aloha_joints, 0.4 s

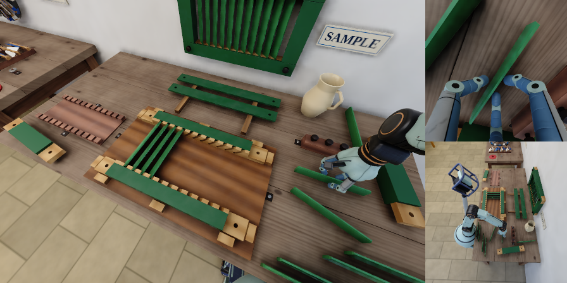R joints 8 4 118 2 48 -9, 369 -52 20, -1 1 -100, 100 -1 -1, 32, tips 0 -24 147, 21 12 147, -20 12 147. Torso joints 194. Base. Head 23 56. Camera 42 238 517, 51 22 -83, 39 -92 0
[0.142, 0.075, 2.061, 0.041, 0.830, -0.157, 0.22, 0.000, -0.024, 0.147, 0.021, 0.012, 0.147, -0.020, 0.012, 0.147, 0.194, 0.000, 0.000, 0.000, 0.399, 0.981]

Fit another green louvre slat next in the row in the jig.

[0.142, 0.075, 2.062, 0.041, 0.827, -0.157, 0.08, 0.000, -0.011, 0.147, 0.011, 0.006, 0.147, -0.010, 0.006, 0.147, 0.194, 0.000, 0.000, 0.000, 0.399, 0.981]
